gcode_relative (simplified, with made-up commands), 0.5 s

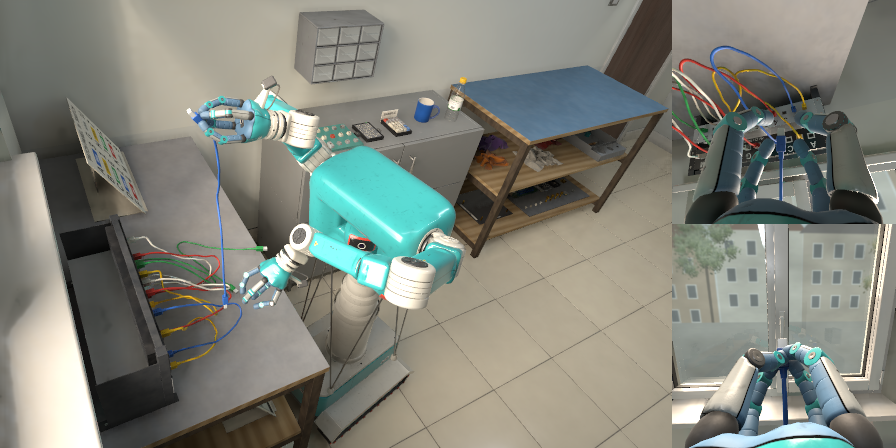R 577 -52 687, 93 -24 28, 1 -73 -68, 2, tips 0 -1 120, 7 0 123, 0 14 122, -16 0 122. L 511 24 188, 64 -18 -75, -15 93 -35, 35, tips 0 24 123, 25 0 123, 0 -24 123, -24 0 123. Base. Camera 992 663 1164, -58 -49 -66, -73 67 14

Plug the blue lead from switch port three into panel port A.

T1 G91 G1 X0.0 Y0.0 Z0.0 A0.0 B0.0 C0.0 S0.0
T2 G91 G1 X27.7 Y-19.2 Z-1.1 A-1.0 B-0.5 C0.5 S35.8
